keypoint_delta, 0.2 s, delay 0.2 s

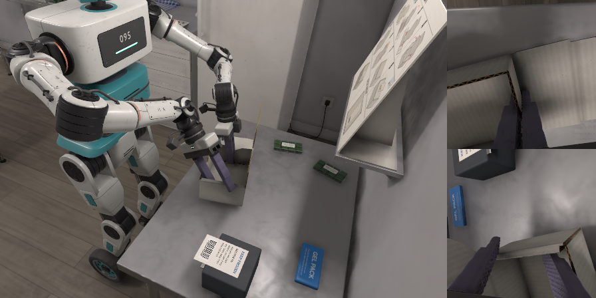R 31 660 615, 49 79 -37, -60 62 51, 63. L 66 724 812, 16 98 -12, 30 7 95, 3. Base. Camera 741, 3 64 77, 100 -5 0

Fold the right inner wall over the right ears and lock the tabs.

R489515488491512504509499519 L500517493501499518504503526 B500500501
